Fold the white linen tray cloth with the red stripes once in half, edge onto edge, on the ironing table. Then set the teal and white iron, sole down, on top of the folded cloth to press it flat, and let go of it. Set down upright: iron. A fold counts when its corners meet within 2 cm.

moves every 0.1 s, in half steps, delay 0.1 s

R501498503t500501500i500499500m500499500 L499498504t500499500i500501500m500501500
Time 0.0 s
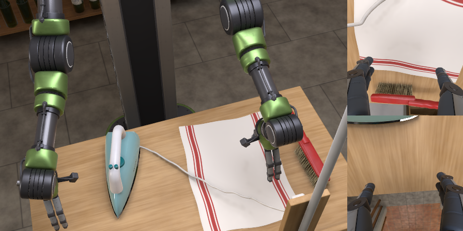C552 R400800404500600500528500404126t500425646i512574647m488574647e407717470 L551801439500600500472500596126t500575645i512426647m488426647e534714501

R501496503503488495500t500509500i500491500m500491500 L499498504502496501500t500491500i500509500m500509500
R501494503506472487500t500512500i500488500m500488500 L501496503504488501500t500488500i500512500m500512500
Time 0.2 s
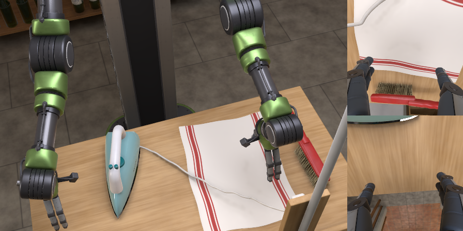C552 R400800404500600500528500404126t500426646i512573647m488573647e407717470 L551801439500600500472500596126t500574646i512427647m488427647e534714501

R502488504509450482500t500511500i500489500m500489500 L501496503509474501500t500489500i500511500m500511500
R506482506509432479500t500510499i500490499m500490499 L501494503512458500500t500489500i500511500m500511500
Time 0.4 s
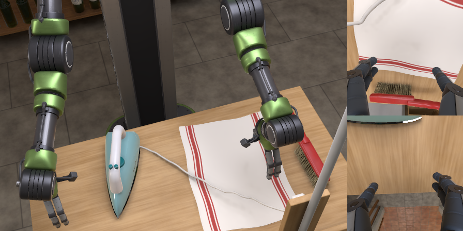C552 R400800404504600503538501407109t500436646i512562647m488562647e407715468 L551801439500600502467498595110t500564646i512437647m488437647e535712499

R512474508506418480500t500511500i500489500m500489500 L501492503513442499500t500489500i500511500m500511500
R516466508499410483500t500511500i500489500m500489500 L499490504511430498500t500489500i500511500m500511500
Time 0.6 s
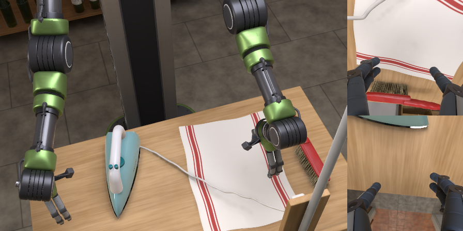C552 R401799404508600505551500414101t500440646i512558647m488558647e407715468 L551801439499600505459496591102t500560646i512441647m488441647e536710497

R521458511494408487500t500512500i500488500m500488500 L501490506510422495500t500489500i500511500m500511500
R527452513489410491500t500511500i500489500m500489500 L502488508510416495500t500489500i500511500m500511500
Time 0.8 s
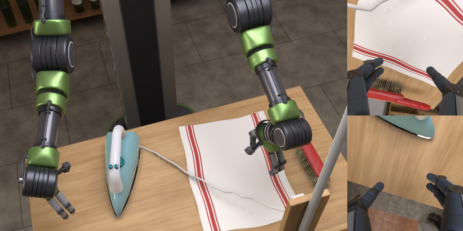C552 R402797404512599508569497428087t500447646i512552647m488552647e408718471 L551800439499600508443493582088t500553646i512448647m488448647e538706494

R536446519487416494500t500511500i500489500m500489500 L500486507509416494500t500489500i500511500m500511500
R546442521488420497500t500506500i500495500m500495500 L499484509509414494500t500489500i500511500m500511500
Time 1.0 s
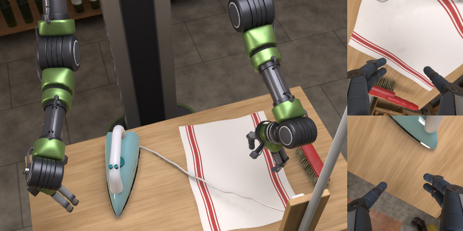C552 R404793405512599508584493446074t500454646i512545647m488545647e410722476 L552800439499600510427492568075t500547646i512454647m488454647e539706495

R557442523487424498500t500509499i500493499m500493499 L499484509506416494500t500496500i500503500m500503500
R567442525487424501500t500503500i500496500m500496500 L499482509503416492500t500485497i500512498m500512498
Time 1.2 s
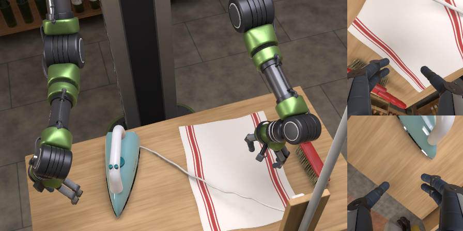C552 R408789406512599507593491465066t500458646i512541647m488541647e412726482 L552799439498599512413493550063t500540646i512460647m488460647e540710498

R581446529487426501500t500503500i500497500m500497500 L501482510501418491500t500496499i500503499m500503499
R593452532490426501500t500515498i500488499m500488499 L501482510499418490500t500485497i500512498m500512498
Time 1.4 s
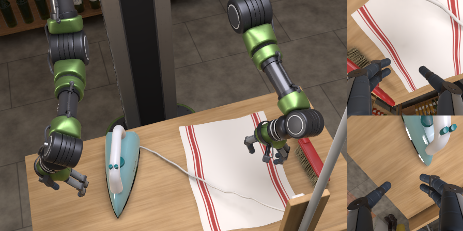C552 R414784409510599505599490489059t500461646i512538647m488538647e415731490 L552797440498599512403495525050t500533644i512466646m488466646e539717506

R607462537491424499500t500501500i500499500m500499500 L501480510499418490500t500504501i500498501m500498501
R617474541493424500500t500510498i500492499m500492499 L502480511497418491500
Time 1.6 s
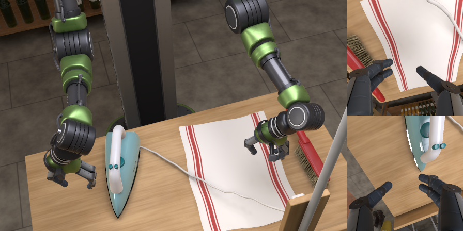C552 R420781410509599505599490504049t500468645i512533646m488533646e416732492 L552796440498599512400497509044t500530644i512468645m488468645e538720509

R627484543493424500500t500494501i500504501m500504501 L503480514497420491500
R634492544493424500500 L503480517495420492500
